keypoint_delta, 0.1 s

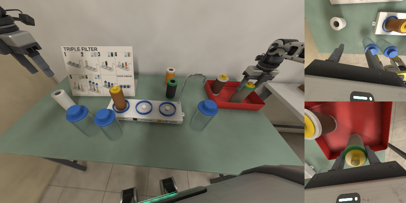R 511 364 424, 0 100 0, 100 0 -9, 58. L -401 197 324, 0 100 0, 96 0 -27, 66. Base. Head -12 48. Camera 489, 0 74 67, 100 0 0

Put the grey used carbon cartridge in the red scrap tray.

R500516500510500499490500501 L500500500 B500500500
